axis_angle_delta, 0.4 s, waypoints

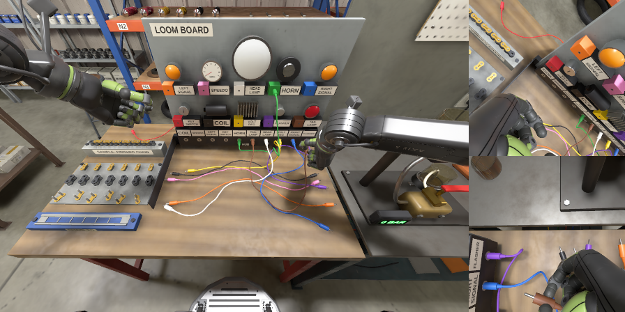R 510 -236 119, 65 41 -64, -19 -73 -66, 1, tips 18 35 106, 19 56 108, 6 45 63, -11 43 56, -22 42 51. L 454 186 317, 19 -89 -42, -54 -45 71, 10, tips 18 -29 106, 17 -65 108, 7 -44 74, -10 -40 66, -22 -39 59. Base. Head 0 47. Camera 102 0 532, 68 0 -73, 0 -100 0

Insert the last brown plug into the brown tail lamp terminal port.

right position: 6.1 0.5 0.0; rotation: 0.57 -0.54 0.62 13.4; gripper: 0.0; thumb: 0.2 1.4 -0.7; index: 0.2 -1.4 -0.8; middle: 0.0 0.1 0.0; ring: 0.0 0.0 0.0; little: 0.0 0.0 0.0
left position: 0.0 0.0 0.0; rotation: -0.95 -0.24 -0.20 0.1; gripper: 1.1; thumb: 0.0 0.0 0.0; index: 0.0 0.0 0.0; middle: 0.0 0.0 0.0; ring: 0.0 0.0 0.0; little: 0.0 0.0 0.0
base: 0.0 0.0 0.0
head: 0.1 0.0
